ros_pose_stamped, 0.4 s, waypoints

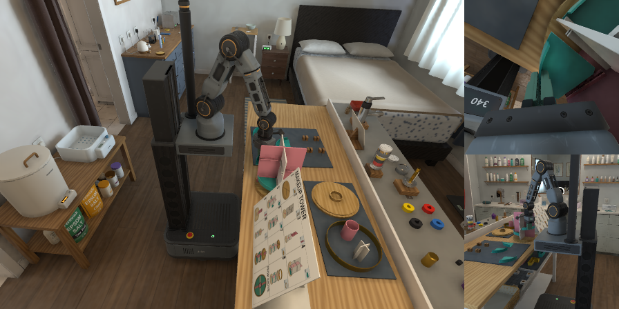R 327 -134 136, 0 0 -100, 67 -74 0, 4. Base. Camera 179 -1075 900, 0 77 -64, 100 3 3
pose: {position: {x: 0.3271, y: -0.1336, z: 0.1362}, orientation: {x: -0.932, y: -0.361, z: -0.001, w: 0.002}}
gripper: {position: 0.0038}
base: {forward: 0.0000, left: 0.0000, turn_left: 0.000}

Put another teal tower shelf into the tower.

pose: {position: {x: 0.3354, y: -0.1424, z: 0.1361}, orientation: {x: -0.933, y: -0.361, z: -0.001, w: 0.002}}
gripper: {position: 0.0000}
